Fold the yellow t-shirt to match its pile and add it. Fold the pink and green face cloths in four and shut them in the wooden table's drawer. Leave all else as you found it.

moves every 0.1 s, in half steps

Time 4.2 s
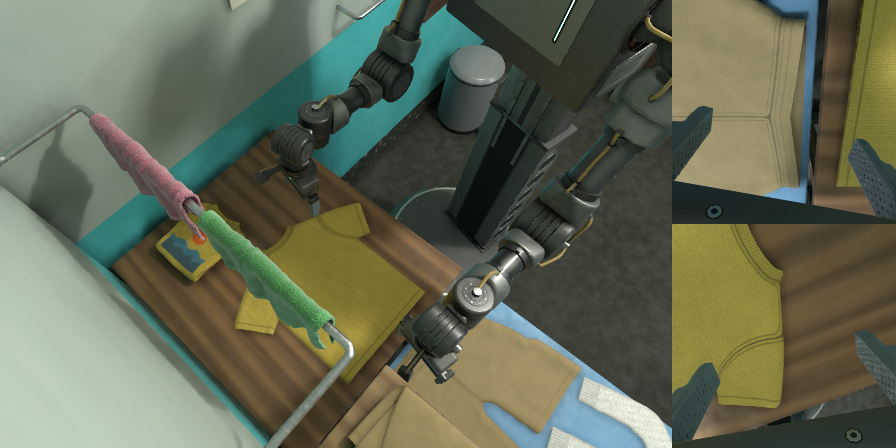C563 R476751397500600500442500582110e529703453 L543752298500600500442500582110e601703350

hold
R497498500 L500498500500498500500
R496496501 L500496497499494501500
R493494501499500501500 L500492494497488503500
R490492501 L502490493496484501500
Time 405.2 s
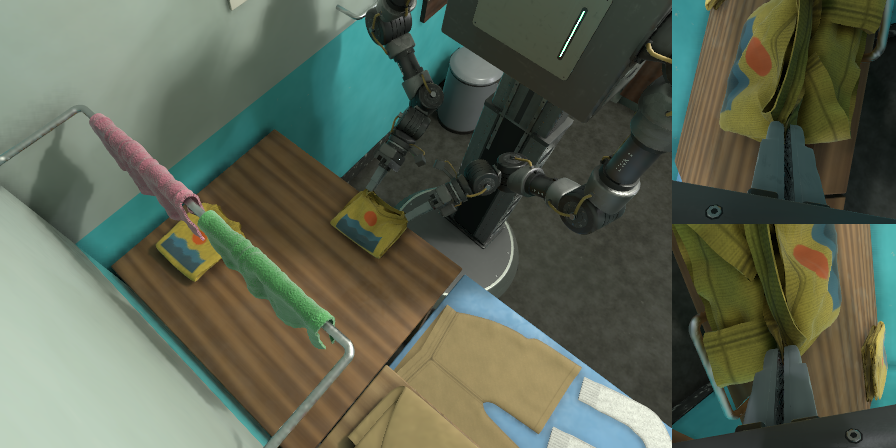C563 R521777417445550433466414463003e534713511 L546776395416545471533587537003e638720371

hold
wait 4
R500498500
Re497508503 Le498508491
Re494518505 L500498500e499520487
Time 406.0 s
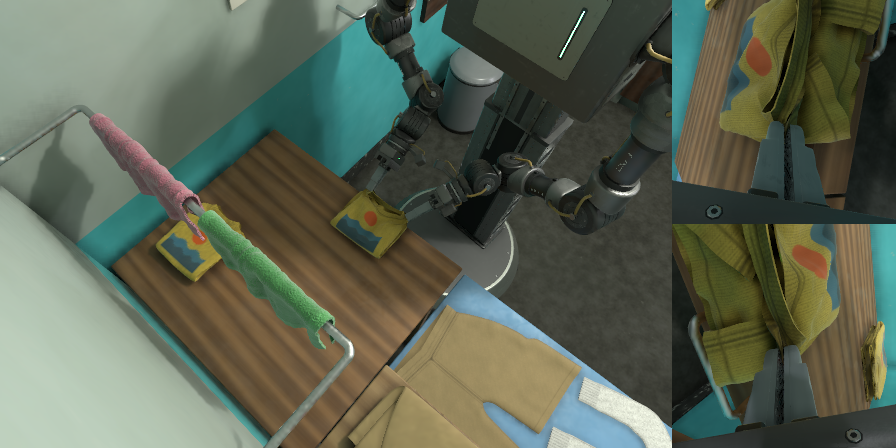C563 R521777418445550433466414463003e534713512 L546776395416545471533587537003e637721370

R500498500e494524508 Le504528486
Re495528510 L499498499500500500500e505532488
Re495530510 Le503534489
R500500500e497530508 L500500500e502534490
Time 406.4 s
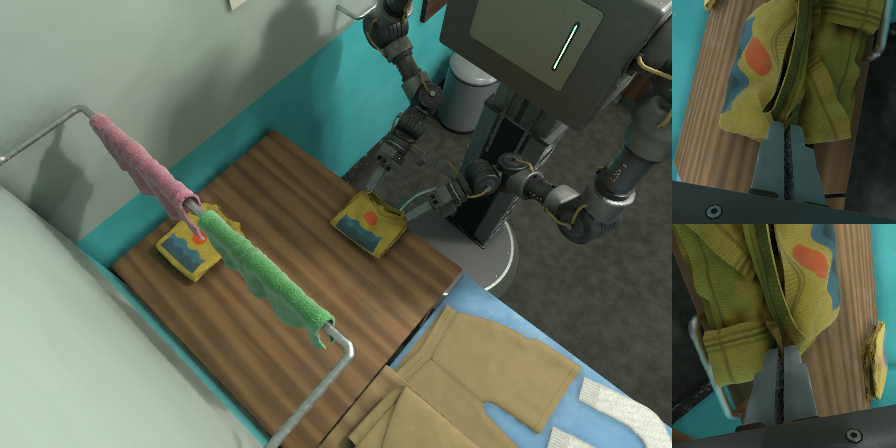C563 R521777417445550433466414463003e533719514 L546776394416545471534587537003e638727367

Re498526507 Le502530493
R500502500e498520504 Le502522496
Re499512501 L500502500
hold
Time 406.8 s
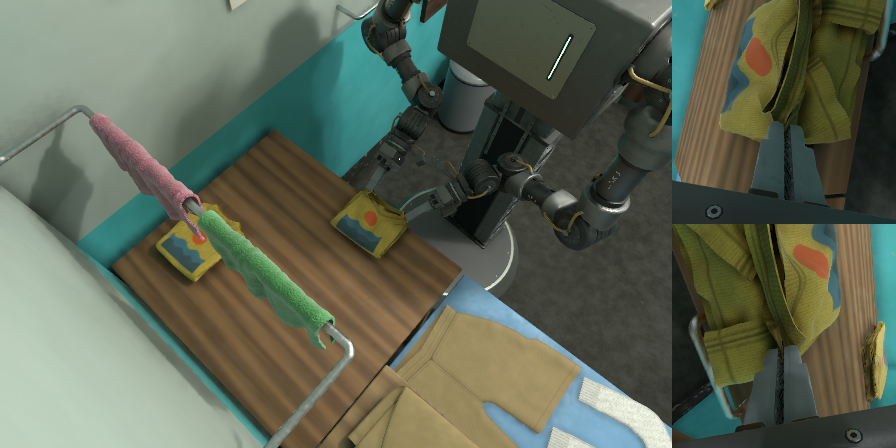C563 R521777418445550433466414463003e532723515 L546776395416545471534587537003e638732366

hold
hold
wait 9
R499500499 L499500499
R497500497 L497500497 B498500500
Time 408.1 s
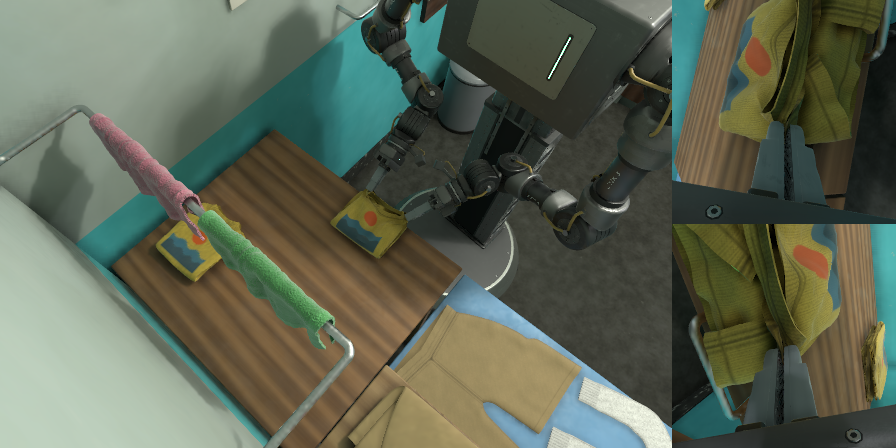C563 R521777417445550433466414463003e532723515 L546776394416545471534587537003e638732367

R495500494 L495500494 B496500500
R493498493 L492500491 B494500500
R489498491 L491498490 B493500500
R485500486 L486498488 B491500500
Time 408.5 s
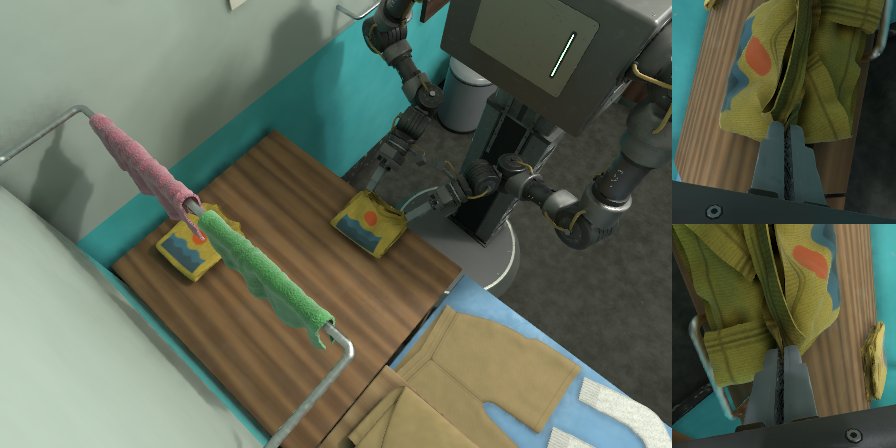C563 R521777417445550433466414463003e533723516 L546776394416545471534587537003e639732367

R484500485 L484500485 B489500500
R482500483 L481500482 B488500500
R481500482 L481500482 B487500500
R478500479 L480500481 B486500500
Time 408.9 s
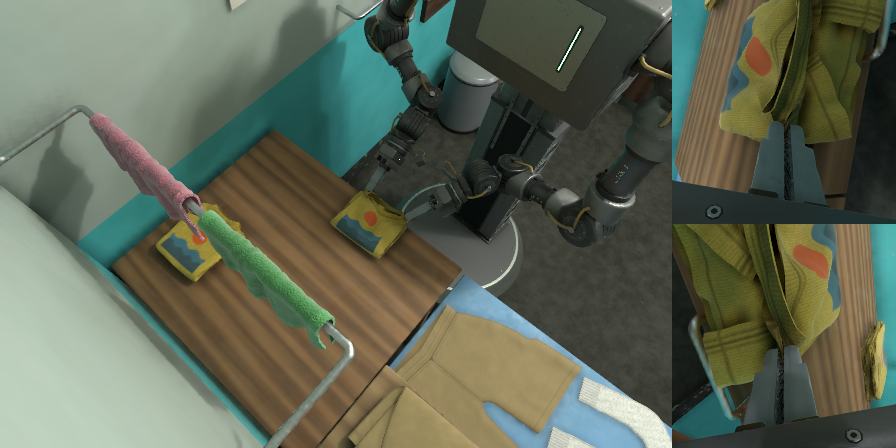C563 R521777417445550433466414463003e534724517 L546776394416545471534587537003e641731368

R478498479 L478500479 B485500500
R478498479 L477498478 B485500500
R477500478 L477500478 B485500500
R476500476 L477500478e481494479 B484500500
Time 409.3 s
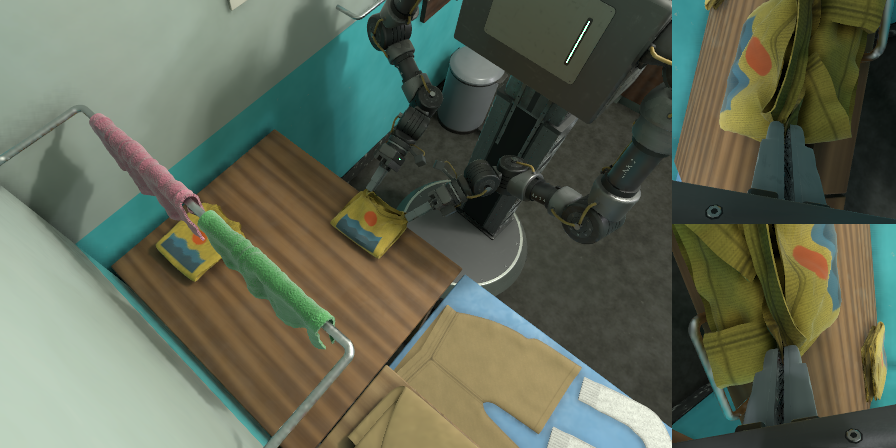C563 R521777417445550433466414463003e536724518 L546776394416545471534587537003e643730369

R474500477 L476500476 B484500500
R477500478 L477500478 B484500500
R478500479 L477500478 B485500500
R480500481 L480500481 B486500500
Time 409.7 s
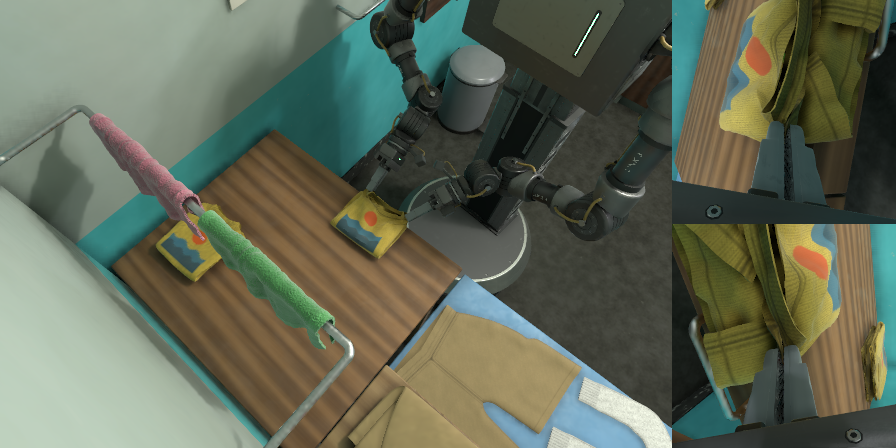C563 R521777417445550433466414463003e538724519 L546776394416545471534587537003e645729371

R478500482 L480500481 B487500500
R481500482e484498485 L481500482 B488500500
R482500483e485498484 L482500483 B489500500
R485500486e489498488 L485500486 B490500500
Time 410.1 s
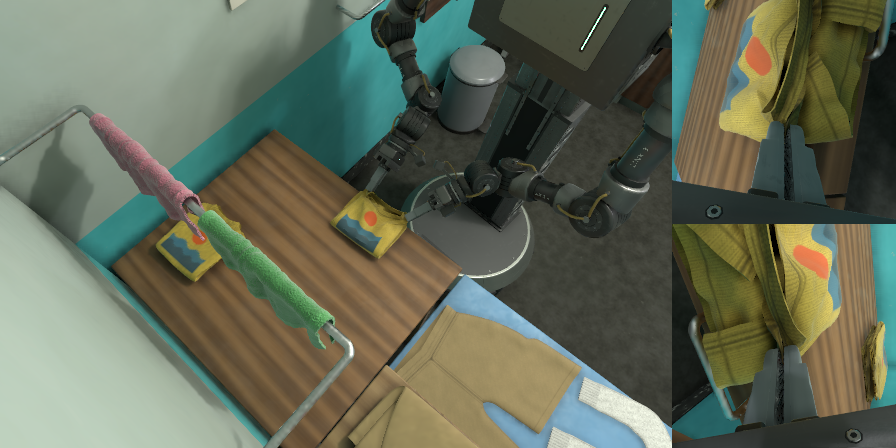C563 R521777417445550433466414463003e539724520 L546776394416545471534587537003e646728372

R488498489e492500491 L488498489 B492500500
R492500491 L492498491 B494500500
R493500493 L493500493 B495500500
L496502496
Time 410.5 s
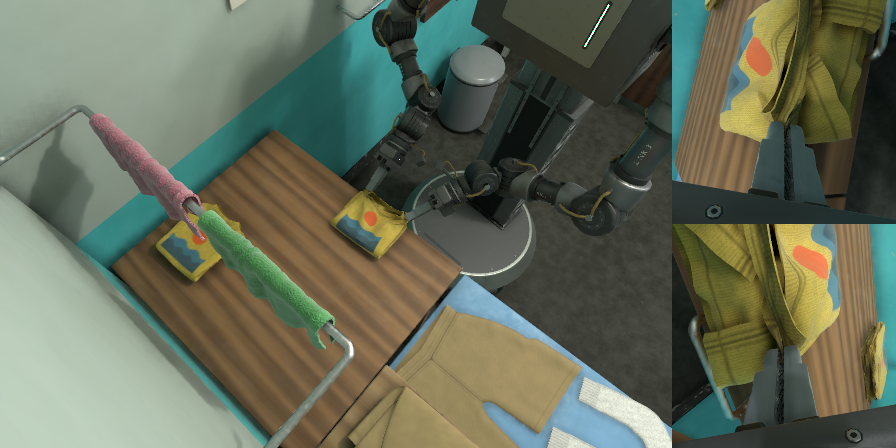C563 R521777417445550433466414463003e540724521 L546776394416545471534587537003e647727373

R499500499
hold
hold
hold
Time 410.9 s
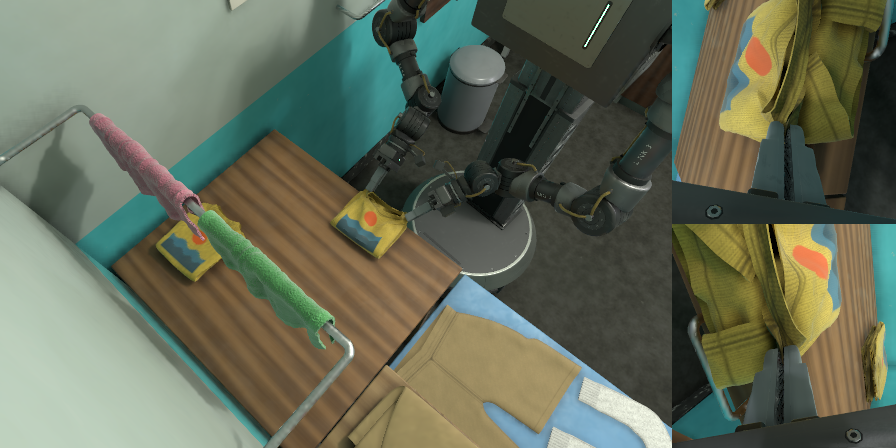C563 R521777417445550433466414463003e540724521 L546776394416545471534587537003e647727373

hold
hold
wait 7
R500500500500500500523
R500496500499502501500
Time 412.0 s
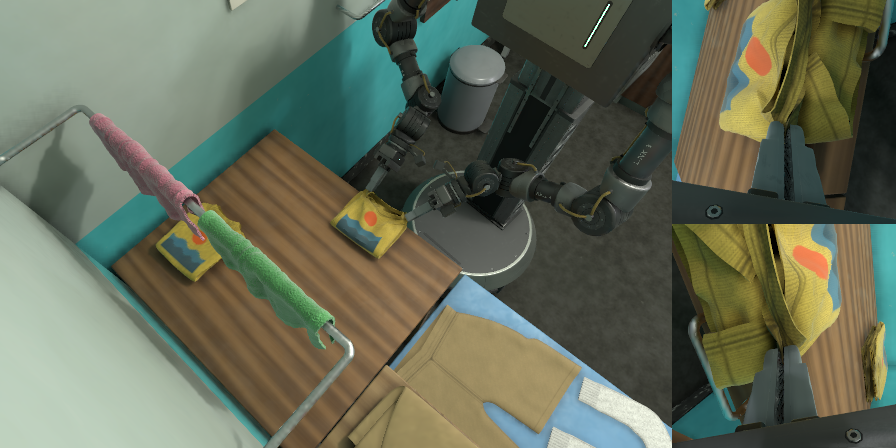C563 R521777417445550433466414463003e540724521 L546776394416545471534587537003e648727373

R500492503500504503500
R503492503498504504500
R503494503498504504500
R504496504498504504500
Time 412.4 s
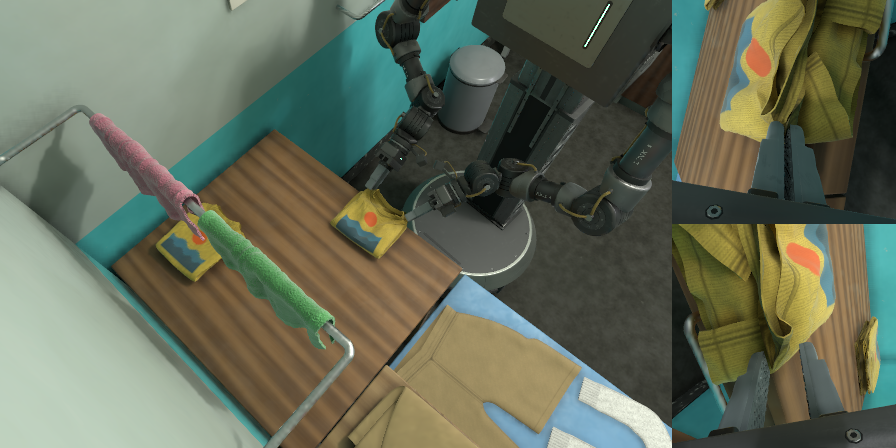C563 R521776418442548434467412465026e542725520 L546776394416545471534587537003e648727373

R504496504500504506500
R507496507500508508500
R511498509497514511500
R518498511495516512500
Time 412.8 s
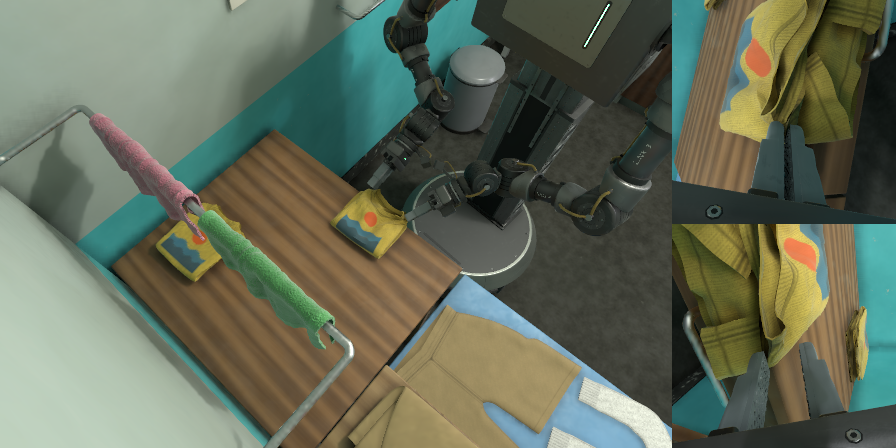C563 R523775420434543438471410468026e548727519 L546776394416545471534587537003e648727373

R523498514495516512500
R529500517495516512500e569516489
R534502520495516512500e583514493
R538504522495516512500e591512493
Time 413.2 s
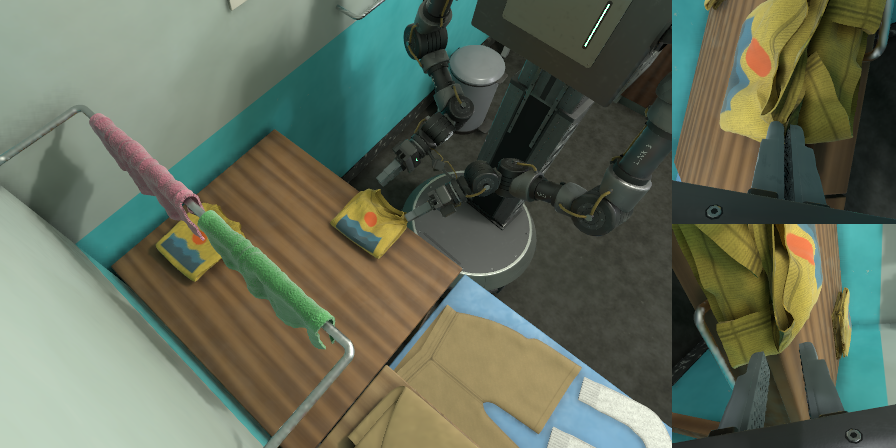C563 R529775423424535445476406475026e562731516 L546776394416545471534587537003e648727373

R538504522495514512500e585508493
R523502514498508510500e554504494
R508502506500504503500
hold
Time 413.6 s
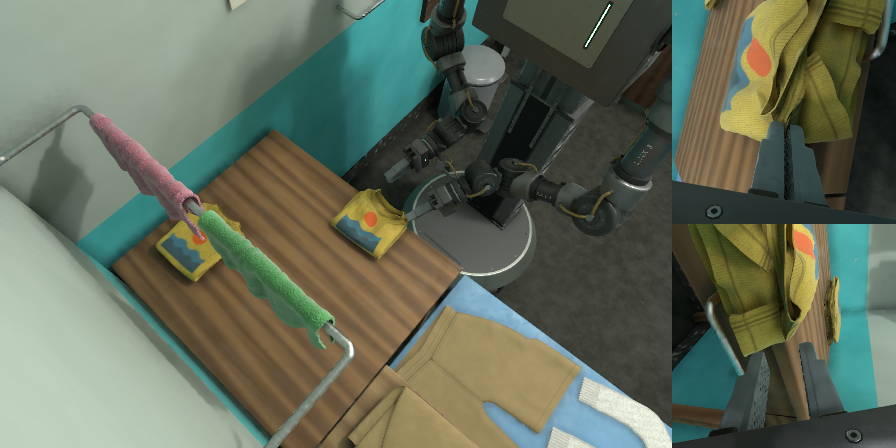C563 R534776426420530449479405477026e574732515 L546776394416545471534587537003e648727373

hold
hold
R495484494503498497500e500498508
R486470488507496493500e498496515
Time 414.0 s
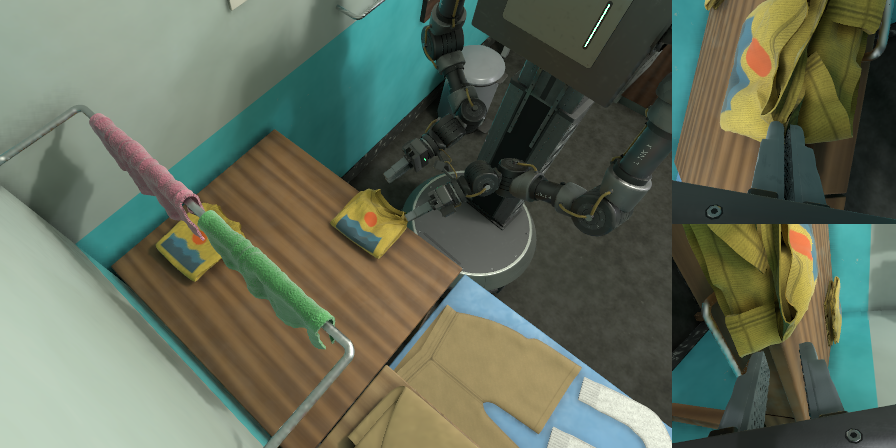C563 R533774425421532448478406476026e575732515 L546776394416545471534587537003e648727373

R481466485508496490500
R480470483508496490500
R478480482508498490500
R476488479509498492500
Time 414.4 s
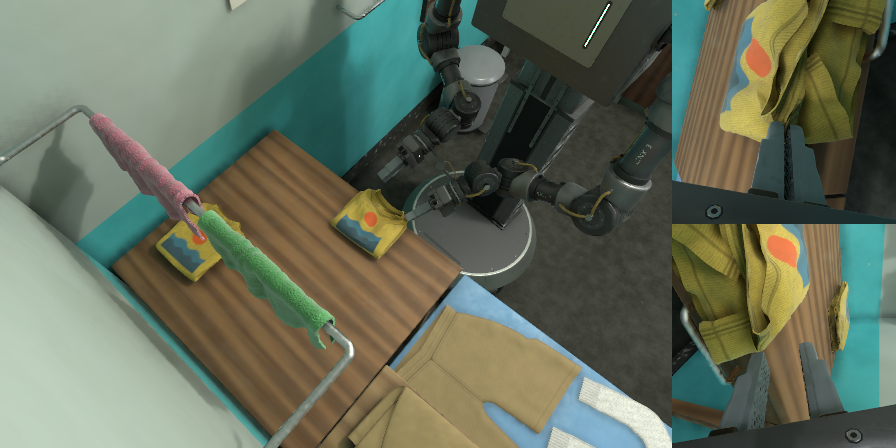C563 R528768421424541449472409470026e571731516 L546776394416545471534587537003e648727373

R472494474509498492500
R466498471508498490500
R459502464508498490500
R455504459506498492500
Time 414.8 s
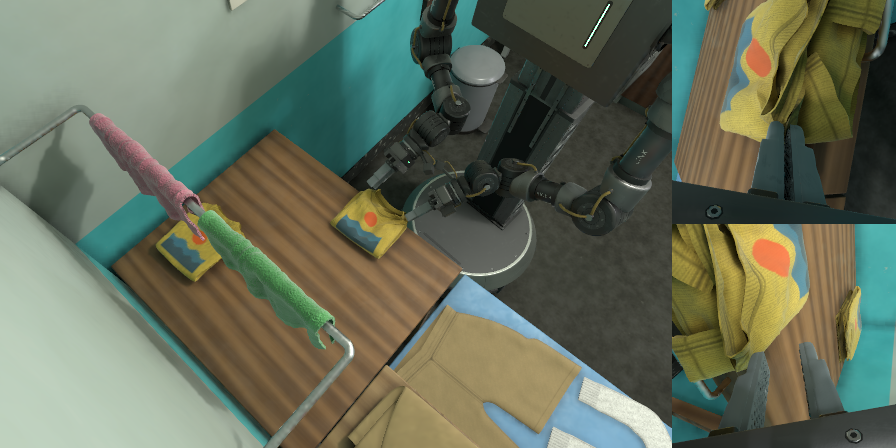C563 R520768415428548451466413464026e566732511 L546776394416545471534587537003e648727373

R457504458506498492500
R459502464507498493500
R470502473509496492500
R481502482506498492500
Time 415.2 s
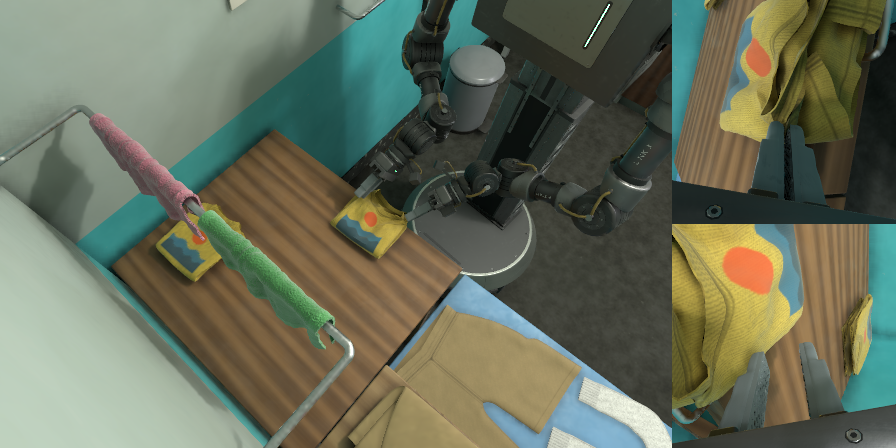C563 R513769408432555452462417459026e559732504 L546776394416545471534587537003e648727373

R490506492503498495500
R497512497
R500518500
R501520501
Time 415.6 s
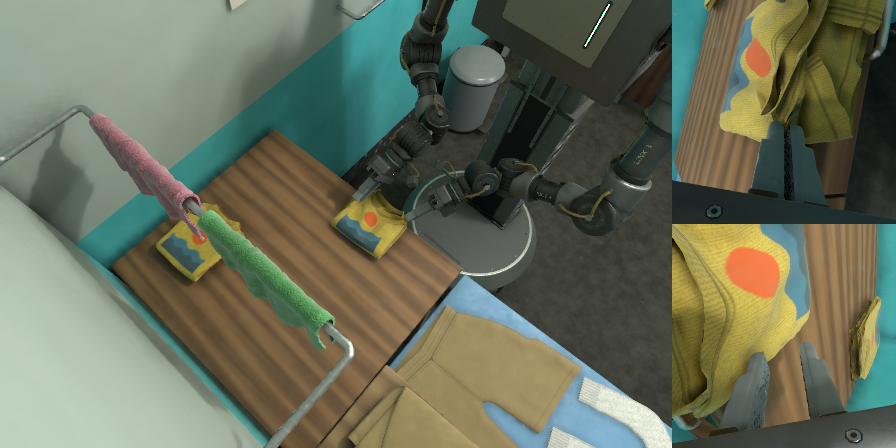C563 R512772407433556452461418458026e558732503 L546776394416545471534587537003e648727373

R501514501
hold
hold
hold
R500500500
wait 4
R500502500
R500506500
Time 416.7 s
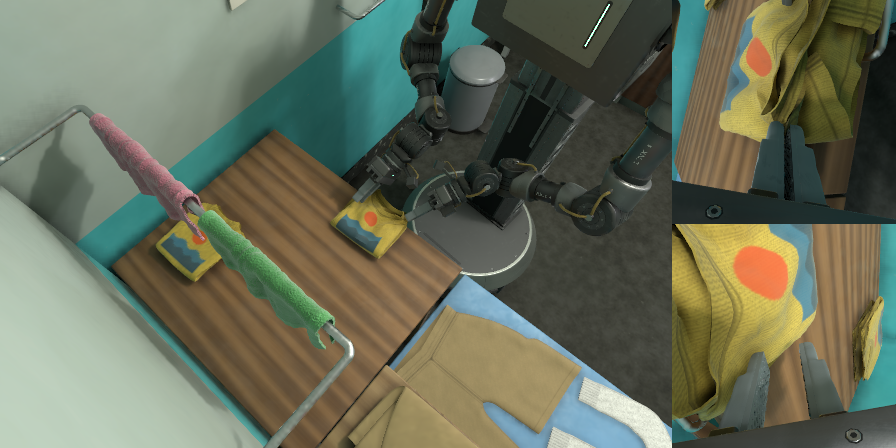C563 R512773407433556452461418458026e558732504 L546776394416545471534587537003e648727373

R500510500
R500510500
R500510500
R501508501501502499500
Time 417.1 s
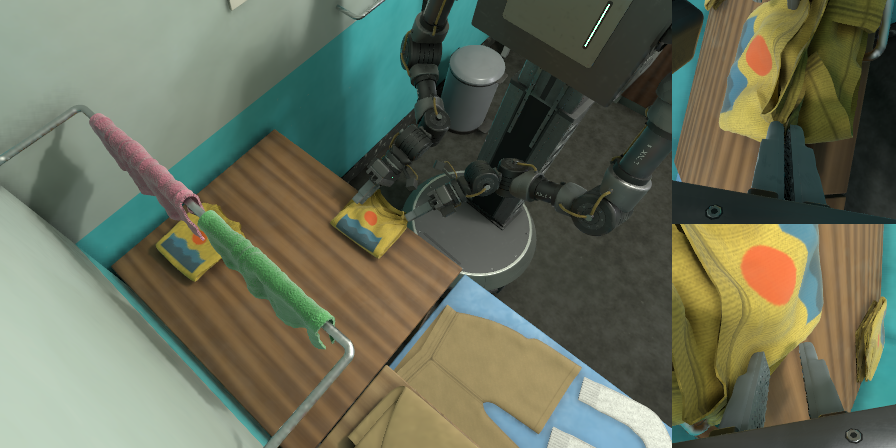C563 R512775407433556452462418458026e558732503 L546776394416545471534587537003e648727373

R501506501
R500500500500500500500
hold
hold
